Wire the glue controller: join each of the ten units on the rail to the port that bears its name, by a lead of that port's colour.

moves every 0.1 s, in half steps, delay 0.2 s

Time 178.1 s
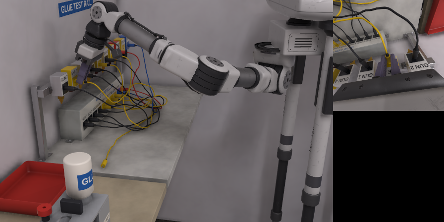C520 R434589551462592506480498402013e529571507

R502502502500502498510
R502502502500502498508
hold
hold
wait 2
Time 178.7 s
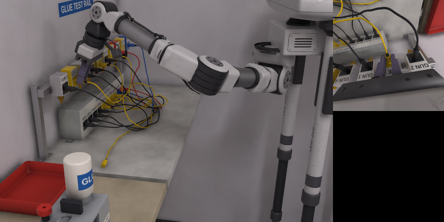C520 R434589551463593506479498402021e529571508

R502498498
R512482497
R524466493500496500500
R529468479500484500500
R528482465500468500500
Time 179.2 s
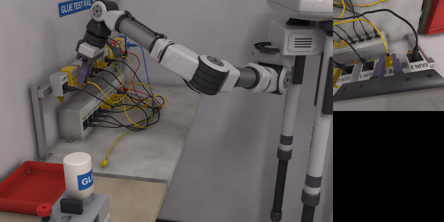C520 R436586551463593506480498402021e530570507

R535492452500452498500e535480476
R549494442500442498500e546476470
R561500435500438498500e552480467
R570510434500436498500e554490465
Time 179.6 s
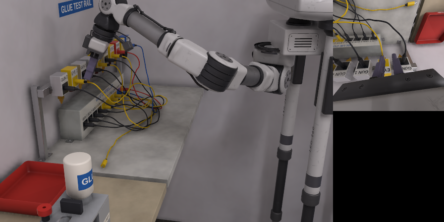C520 R444583542463593495509498400021e536566502

R571526436502434498500e556496465
R573540440502434498500
R571556444500436498500e552506469
R565570447500436496500e553488477
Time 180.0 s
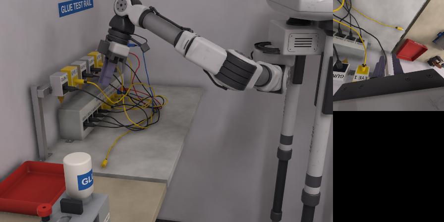C520 R460589528470593478556499417021e548565495

R553588451502434498500e543492482
R538602454502434498500e521512487
R510616462502436498500e488536493
R484622469502440498500e462548504
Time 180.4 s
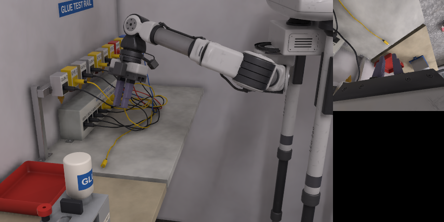C520 R469604519481593468584499446021e556565491

R455612478502448498500e441550517
R439592483500460498500e433546526
R437566489500472500500e434536531
R446544493500482500500e453524526
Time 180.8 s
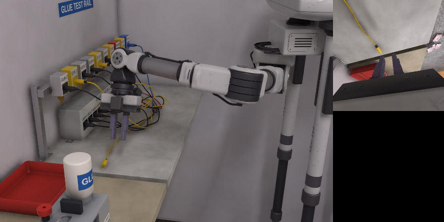C520 R461628513496593464598497482021e546575494

R466522492500490502500
R486506491
hold
hold
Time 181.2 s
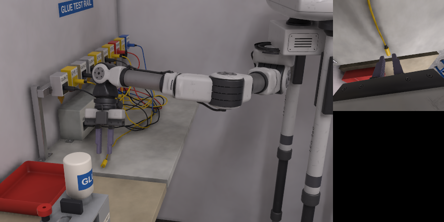C520 R455632512498593463599498488021e540578497

hold
R498500500
hold
R500508502
R500522504500498500500
R500534504
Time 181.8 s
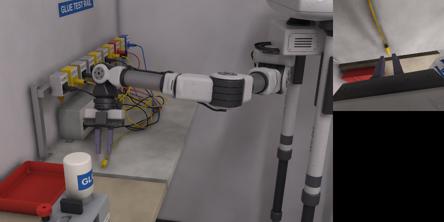C520 R455633512497593463599498488021e540578497

R500538504
R500530502
R500518500
R500508500500500500479
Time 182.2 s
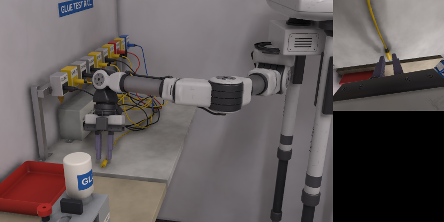C520 R455639512497593463599498489021e539582497

R500504500
hold
hold
hold
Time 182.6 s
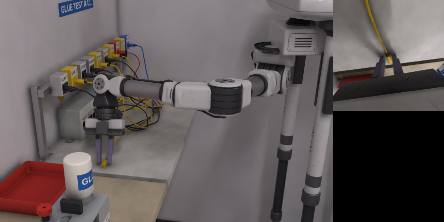C520 R455640512497593463599498489013e539583497

hold
R502492498
R504480498
R518466501500506500500e514476493
R540458508500518500500e537470480
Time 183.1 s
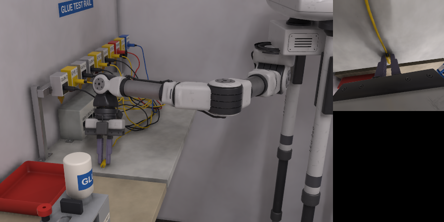C520 R455640512497593463599498489013e539582497

R559448525500532500500e556466471
R569440550500540500500e553468475
R566434576500542500500e541460486
R559436595500540498500
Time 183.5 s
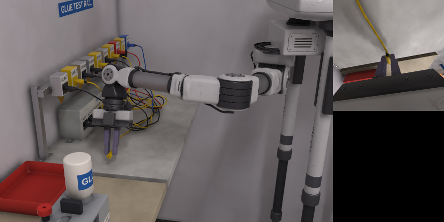C520 R464631516492593464597499474013e549576492

R550440607500536498500
R546444615500534498500e485470515
R540448618500534500500e473466525
R536450622500534500500e462468530
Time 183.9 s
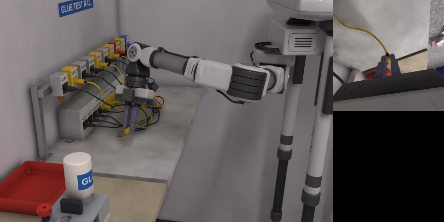C520 R476617537482593468585498447013e550569493

R532454624500532498500e450470539
R529458626500530498500e443468549
R525458628500530500500e439468557
R523460629502530500500e437470565
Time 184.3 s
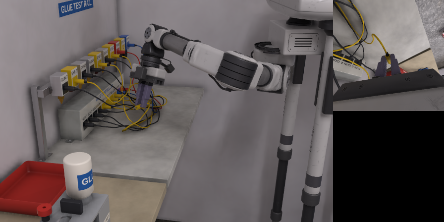C520 R482607562476593472571497430013e541562500

R519464629502530500500e436470573
R517466629500528500500e438468581
R515468629500528500500e439472589
R513468631500530500500e443474593
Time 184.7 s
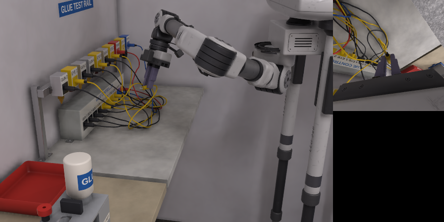C520 R486601584471593477557498418013e529556515

R509472631502530500500e447478597
R507474633502530500500e453480602
R503476632502530500500e458484606
R499478634500530500500e464488608
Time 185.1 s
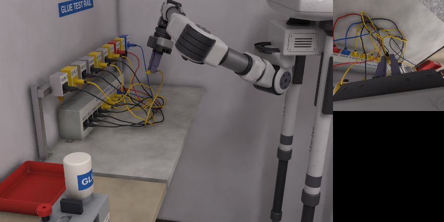C520 R488594611467593483540498408013e518551534

R495480634500532500500e470492611
R489484634502532502500e474500609
R479486633502534502500e480504607
R467490630502536502500e484512605
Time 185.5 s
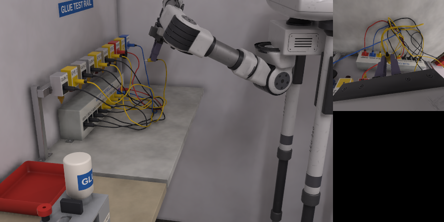C520 R487590641464593491517497401013e511549557

R454494620502536502500e489516596
R443498603502536502500e492522580
R438502577502532502500e495522560
R437504549502526502500e496520538
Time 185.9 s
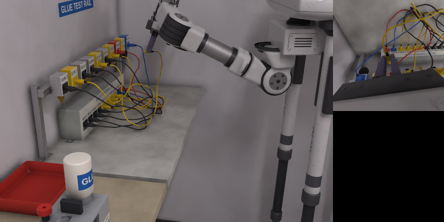C520 R479588665463593501492497400013e509552577

R449504523502516502500
R468502508
R486502501500502500500
hold
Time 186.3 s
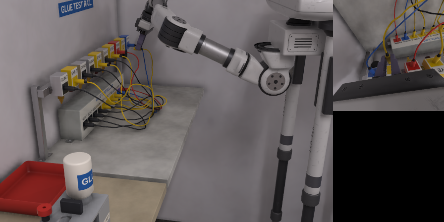C520 R469589672463593506479498402013e508555582

hold
hold
R488498501
R478498505498502496500
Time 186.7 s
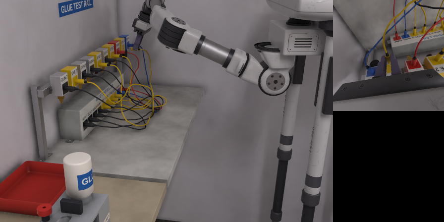C520 R468589672463593506479498402013e508555583

R474500507
R476502505
R476500505500500502500
R472498505502500504500
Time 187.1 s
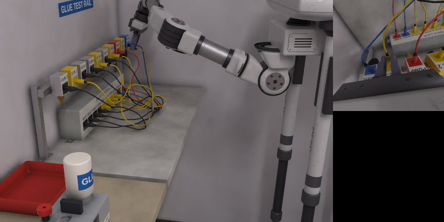C520 R463589673465594505478497402013e508556586

R472500507502500506500
R470500506
R476500505502500506500
hold
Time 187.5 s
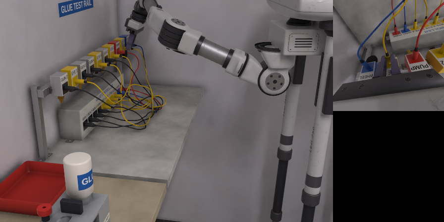C520 R460589674464593505478497402013e508557588

R494500502502500504500
R500500500502500500500e500492496
R502500500
R502500500500500500500
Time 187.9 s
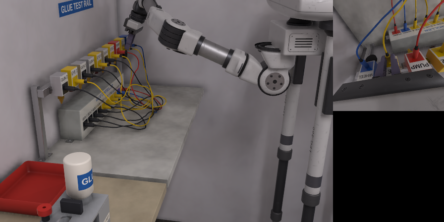C520 R460589674465593505478497402013e508557588

hold
hold
hold
hold
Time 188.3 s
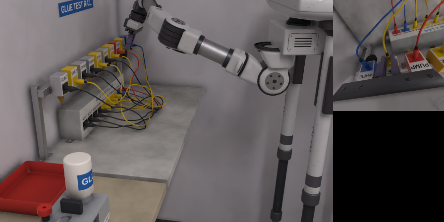C520 R460589674464593505478497402013e508556588

R502500500500500498510
hold
hold
hold
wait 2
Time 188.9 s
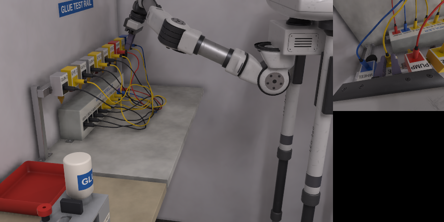C520 R460589674465593505478497402023e508556588

R506490496
R518474495
R535460490
R549458483
R562462471500500500540e508470460
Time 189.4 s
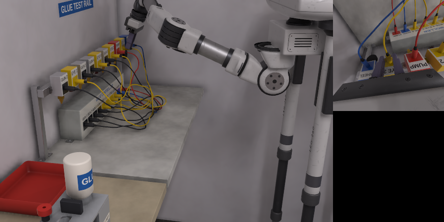C520 R462585673465594505478497402023e509554587

R576466456500500500540e507468444
R587468444500500502540e508470432
R592472433500500502540e510474424
R590480429500500500540e512478425
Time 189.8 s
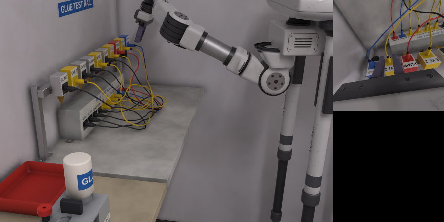C520 R476578667464593506478498402029e510548576

R586484426500498500529e514482427
R578488432e513486435
R567492439e513490445
R551496453e510494456
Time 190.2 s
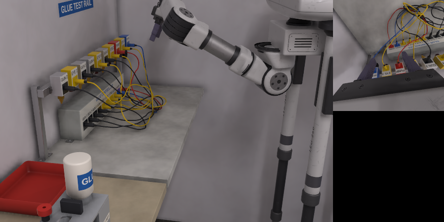C520 R493574653463593506479498402080e513544561

R536498464
R523498477
hold
hold
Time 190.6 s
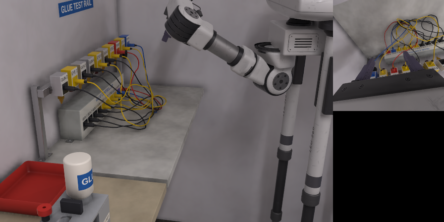C520 R503573644463593506479498402080e515544554

hold
hold
hold
hold
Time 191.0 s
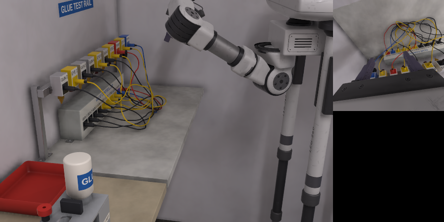C520 R504573644463593506479498402080e515544554

hold
hold
hold
hold
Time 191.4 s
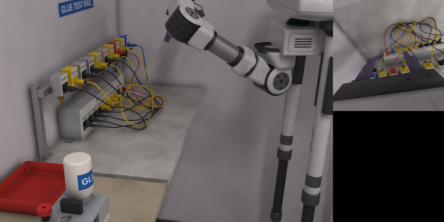C520 R504573644463593506479498402080e515544554

hold
hold
hold
hold
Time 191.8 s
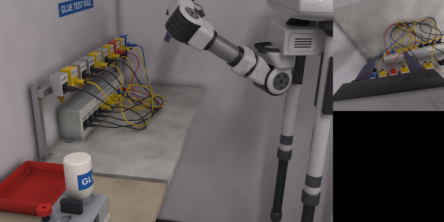C520 R504573644463593506479498402080e515544554

done
